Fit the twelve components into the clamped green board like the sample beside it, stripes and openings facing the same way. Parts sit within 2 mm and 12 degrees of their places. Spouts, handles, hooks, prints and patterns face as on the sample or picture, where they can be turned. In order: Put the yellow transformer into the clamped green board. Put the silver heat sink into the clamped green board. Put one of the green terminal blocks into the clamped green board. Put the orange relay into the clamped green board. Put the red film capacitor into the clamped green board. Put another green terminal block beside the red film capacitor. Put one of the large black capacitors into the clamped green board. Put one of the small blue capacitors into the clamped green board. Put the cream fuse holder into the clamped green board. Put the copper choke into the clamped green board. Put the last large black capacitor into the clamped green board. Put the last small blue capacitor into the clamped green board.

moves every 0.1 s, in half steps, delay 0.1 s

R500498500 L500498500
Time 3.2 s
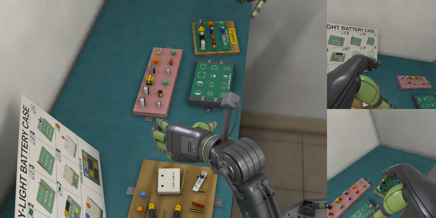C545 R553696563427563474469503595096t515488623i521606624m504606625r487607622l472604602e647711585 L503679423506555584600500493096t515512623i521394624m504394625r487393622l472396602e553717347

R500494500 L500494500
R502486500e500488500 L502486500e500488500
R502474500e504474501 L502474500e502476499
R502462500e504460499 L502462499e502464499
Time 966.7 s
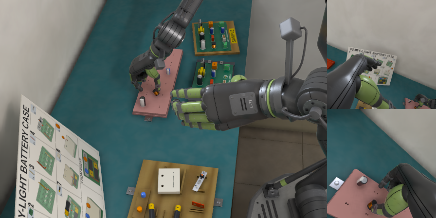C545 R473741521507600498402508518029t512510625i515564625m506543575r490540566l479539559e538660572 L513636404472555579594500534096t515512623i521394624m504394625r487393622l472396602e587674355

R481498503
R485498502
R485498501
R485496501
hold
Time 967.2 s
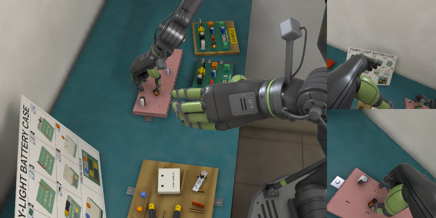C545 R473741521507600498402508518025t512514625i515564625m506543575r490540566l479539559e538659572 L513636404472555579594500534096t515512623i521394624m504394625r487393622l472396602e587674355

hold
R481498501
hold
hold
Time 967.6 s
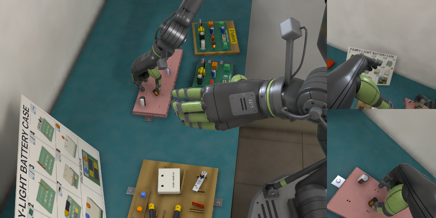C545 R474741521507600498402507518023t512516625i515564625m506543575r490540566l479539559e538659573 L513636404472555579594500534096t515512623i521394624m504394625r487393622l472396602e587674355

R483496502
R485496501
R487496501
R487496501
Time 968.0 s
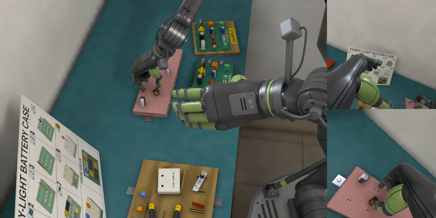C545 R475741521507600498402507518020t513518625i515564625m506543575r490540566l479539559e538659573 L513636404472555579594500534096t515512623i521394624m504394625r487393622l472396602e587674355

R485496501
hold
hold
R486496499t511537488
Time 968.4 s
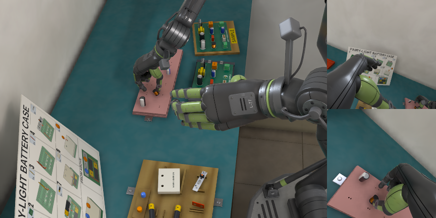C545 R475741521507600498402507518018t513521625i515564625m506543575r490540566l479539559e539659573 L513636404472555579594500534096t515512623i521394624m504394625r487393622l472396602e587674355

R488494499
R490494498t511535488
R490494498
Rt510532489
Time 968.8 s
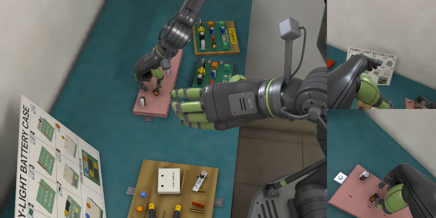C545 R477741521507600498402507518013t514525625i515564625m506543575r490540566l479539559e539659574 L513636404472555579594500534096t515512623i521394624m504394625r487393622l472396602e587674355

hold
hold
R488494497t510530490
R490494498
R493494496t510528490e497494495
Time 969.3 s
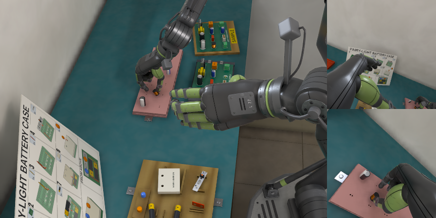C545 R477741521507600498402507518011t514528624i515564625m506543575r490540566l479539559e539659574 L513636404472555579594500534096t515512623i521394624m504394625r487393622l472396602e587674355

R493494496e497494495
Rt509526491e497498495
Rt509525491
Rt509524492
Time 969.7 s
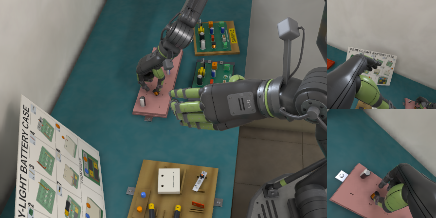C545 R478741521507600498402507518009t515530624i515564625m506543575r490540566l479539559e539658574 L513636404472555579594500534096t515512623i521394624m504394625r487393622l472396602e588673355

hold
Rt509523492
Rt509522492
Rt509522493
hold
R493494496t509521493
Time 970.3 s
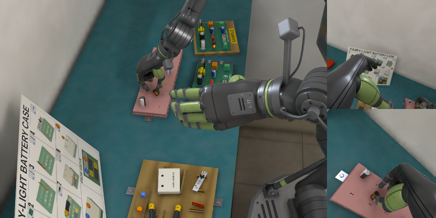C545 R478741521506600498402507518009t515530624i515564625m506543575r490540566l479539559e539658574 L513636404472555579594500534096t515512623i521394624m504394625r487393622l472396602e588673355

R495494497
R495496497t509520493
R497496497
R497496497t508518494
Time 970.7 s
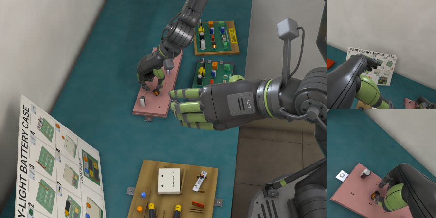C545 R478741521506600498402507518007t516531624i515564625m506543575r490540566l479539559e539658575 L512636404472555579594500534096t515512623i521394624m504394625r487393622l472396602e588673355

Rt506516495
Rt504514495
hold
Rt503512496
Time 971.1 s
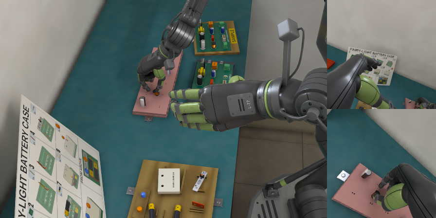C545 R478741520506600498402506518005t519534624i515564625m506543575r490540566l479539559e539658575 L512636404472555579594500534096t515512623i521394624m504394625r487393622l472396602e588673355

Rt502511497
Rt500509497
Rt498507498
Rt497505498
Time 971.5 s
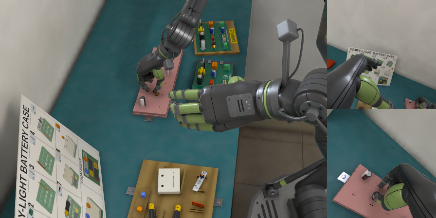C545 R478740520506600497402506518003t521536623i515564625m506543575r490540566l479539559e539658574 L512636404472555579594500534096t515512623i521394624m504394625r487393622l472396602e588673355

Rt495504499
Rt495503499
Rt495501500
Rt495501500
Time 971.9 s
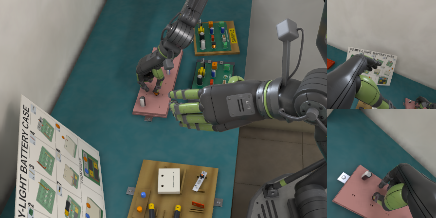C545 R478740520506600497402506518004t518535623i515564625m506543575r490540566l479539559e539658574 L512636404472555579594500534096t515512623i521394624m504394625r487393622l472396602e588673355

Rt495499500
Rt494499500
Rt494498500
Rt494497500
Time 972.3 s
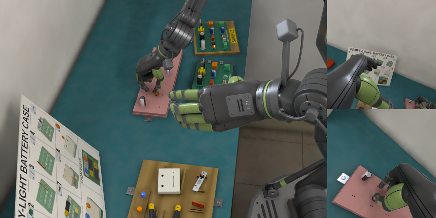C545 R477740520505600497402506518005t517534624i515564625m506543575r490540566l479539559e539658574 L512636404472555579594500534096t515512623i521394624m504394625r487393622l472396602e588673355

Rt494496500
hold
Rt496497500
hold
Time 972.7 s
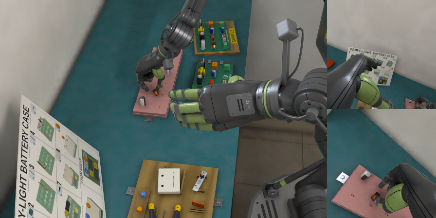C545 R477740520505600498402506518009t513529624i515564625m506543575r490540566l479539559e539658575 L512636404472555579594500534096t515512623i521394624m504394625r487393622l472396602e588673355

Rt500499501
Rt502500501
Rt504501501
Rt504502500
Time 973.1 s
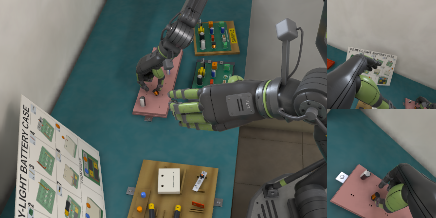C545 R477741520505600498402506518011t511528625i515564625m506543575r490540566l479539559e539658575 L512636404472555579594500534096t515512623i521394624m504394625r487393622l472396602e588673355

R503500503499500496500t504502500
R505502505499500489500
R502504507498500483500t503502500
R500504506496500476500
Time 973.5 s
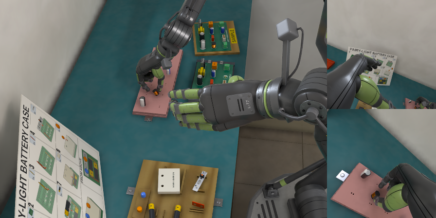C545 R478741521511599497402511518010t515529625i515564625m506543575r490540566l479539559e539658575 L512636404472555579594500534096t515512623i521394624m504394625r487393622l472396602e588673355

R499504504493500469500
R498506501494500466500t500501499
R498506501494500468500
R498504501493500471500t499500499
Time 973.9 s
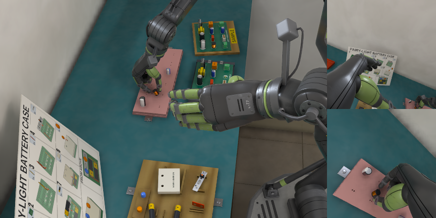C545 R478742521533594493407534517009t516530624i515564625m506543575r490540566l479539559e537660571 L512636404472555579594500534096t515512623i521394624m504394625r487393622l472396602e588673355

R500502502495500478500
R501502502498500485500
R502502500498500491500
Rt499500500
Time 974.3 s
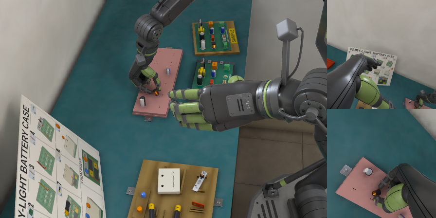C545 R478743521546588490413547516009t516529624i516563625m506543575r490540566l479539559e535663567 L512636404472555579594500534096t515512623i521394624m504394625r487393622l472396602e588673355

hold
Ri499503501
Rt500502501i500499501
Rt500504501i500497501
Ri500495500
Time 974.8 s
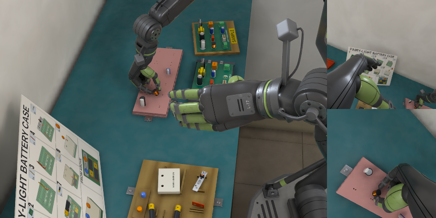C545 R478743521547588490414548516008t515530624i515562626m506543575r490540566l479539559e535663566 L512636404472555579594500534096t515512623i521394624m504394625r487393622l472396602e588673355

Rt500500499i500494500
Ri501494500
Rt501507498i501495498
Rt503524493i504481492m500500497r500500498l500500498
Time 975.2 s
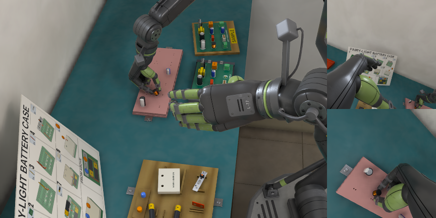C545 R478743521547588490414548516005t515530624i516557626m506543575r490540566l479539559e535664566 L512636404472555579594500534096t515512623i521394624m504394625r487393622l472396602e588673355

Rt505538484i507469482r500500497
Rt506542478i507463476m500500497l500500497
Rm500500497r500500497
Rm500500497r500500497l501501498
